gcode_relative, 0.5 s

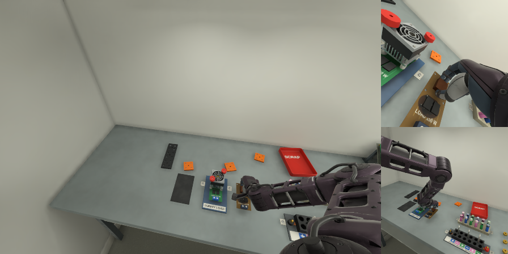R 364 -405 64, 10 -7 -99, 82 -55 12, 23, tips 13 21 104, 20 57 105, 5 57 105, -8 33 49, -18 33 44. Base. Camera 128 -38 758, 69 -30 -66, -41 -91 0

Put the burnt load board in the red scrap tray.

G91 G1 X28.2 Y-24.0 Z101.6 A-0.1 B-0.1 C1.3 S8.5
M100 (ring) 0.1 0.4 -1.3
M100 (little) -0.2 1.1 -0.5
